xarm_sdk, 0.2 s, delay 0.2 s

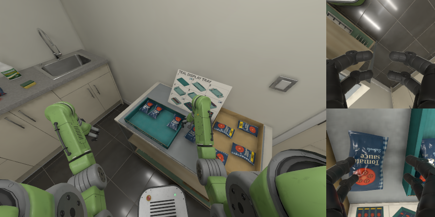R 474 -235 85, 0 1 -100, 63 78 1, 86, tips 18 -51 147, 18 51 147, -18 52 147, -18 -51 146. L 435 394 135, 0 0 -100, 0 100 0, 24, tips 19 20 131, 18 -20 131, -18 -20 131, -18 19 130. Base. Camera 110 -7 744, 65 -6 -76, -9 -100 0
right.set_servo_cartesian([473.8, -234.9, 85.4, 179.5, -0.2, 140.9])
right.set_gripper_position(580)
right.move_thumb(18.1, -51.2, 146.7)
right.move_index(18.4, 50.9, 146.8)
right.move_middle(-18.4, 51.5, 147.1)
right.move_ring(-18.4, -51.0, 146.5)
left.set_servo_cartesian([435.1, 394.1, 134.6, -180.0, 0.0, -179.9])
left.set_gripper_position(160)
left.move_thumb(18.6, 19.9, 130.7)
left.move_index(18.4, -19.8, 130.6)
left.move_middle(-18.4, -19.9, 130.7)
left.move_ring(-18.4, 19.3, 130.1)
base.move(0.0, 0.0, 0.0)

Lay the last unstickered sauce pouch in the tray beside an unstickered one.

right.set_servo_cartesian([477.7, -255.4, 60.3, 179.6, 0.0, 140.9])
right.set_gripper_position(579)
right.move_index(18.4, 51.1, 146.8)
right.move_middle(-18.4, 51.8, 147.1)
right.move_ring(-18.4, -51.3, 146.8)
left.set_servo_cartesian([435.2, 394.2, 134.5, -180.1, -0.1, -179.9])
left.set_gripper_position(161)
left.move_index(18.4, -20.1, 130.8)
left.move_middle(-18.4, -19.8, 130.7)
left.move_ring(-18.4, 19.5, 130.8)
base.move(-0.1, 0.0, 0.0)
